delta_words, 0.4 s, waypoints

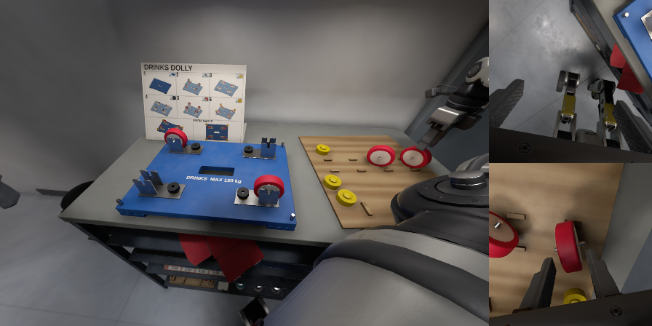R 581 303 425, 0 100 0, 93 0 36, 38. L -326 153 80, 0 100 0, 83 0 56, 110. Base. Head -34 42. Camera 1260, 0 67 74, 100 0 0

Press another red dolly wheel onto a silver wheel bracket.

R left 1 down 23 away 1 tipaway 0 L up 1 B500500500
